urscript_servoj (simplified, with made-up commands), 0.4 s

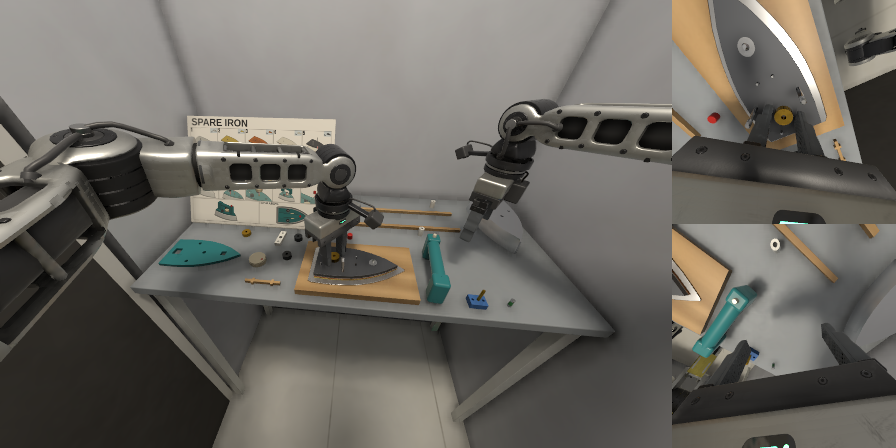R joints 109 39 -115 74 -72 82 -18, 538 -265 112, 0 1 -100, 76 -65 0, 99. L joints 95 17 -101 83 96 -81 -66, 478 44 49, -1 0 -100, -76 65 1, 32. Torso joints 326. Base. Camera 126 8 412, 79 7 -61, 9 -100 0
right: servoj([1.9072, 0.6812, -2.0031, 1.2939, -1.2559, 1.4380, -0.3224])
right: rq_move(24)
left: servoj([1.6586, 0.3012, -1.7681, 1.4461, 1.6822, -1.4188, -1.1480])
left: rq_move(182)
set_torso([0.326])
set_base([0.000, 0.000, 0.0000])

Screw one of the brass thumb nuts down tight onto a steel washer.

right: servoj([1.9073, 0.6805, -2.0028, 1.2929, -1.2556, 1.4381, -0.3225])
left: servoj([1.6758, 0.2951, -1.7933, 1.4445, 1.6996, -1.4048, -0.2449])
